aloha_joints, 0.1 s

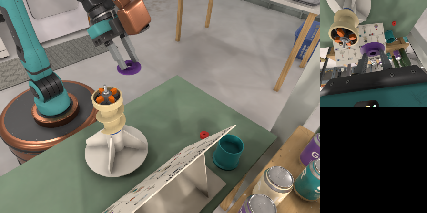R joints 6 -6 98 1 53 -1, 723 -65 371, 57 -5 -82, 9 100 1, 35. Base. Camera 1092 -475 724, -39 61 -69, 84 55 2
[0.101, -0.099, 1.713, 0.013, 0.920, -0.012, 0.32, 0.000, 0.000, 0.000]

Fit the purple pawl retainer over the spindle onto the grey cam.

[0.195, -0.114, 1.729, 0.012, 0.910, -0.009, 0.29, 0.000, 0.000, 0.000]
